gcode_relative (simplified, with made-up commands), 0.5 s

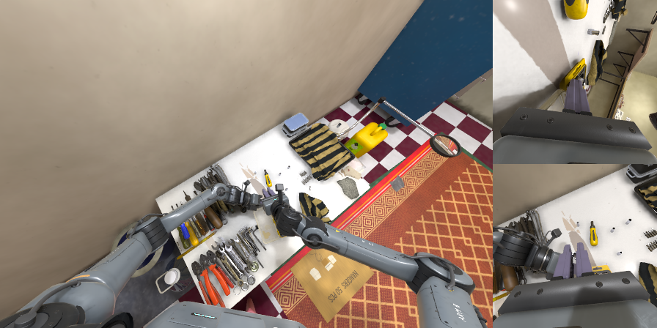R 416 -54 172, 63 32 -71, 46 -89 0, 11. L 390 -84 35, 2 -88 -48, 1 -48 88, 0. Base. Camera 220 8 881, 41 6 -91, 14 -99 0

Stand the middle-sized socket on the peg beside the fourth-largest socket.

T1 G91 G1 X-32.2 Y-37.8 Z-33.5 A3.9 B-0.8 C-3.3 S0.0
T2 G91 G1 X0.0 Y0.0 Z0.0 A0.0 B0.0 C0.0 S0.2
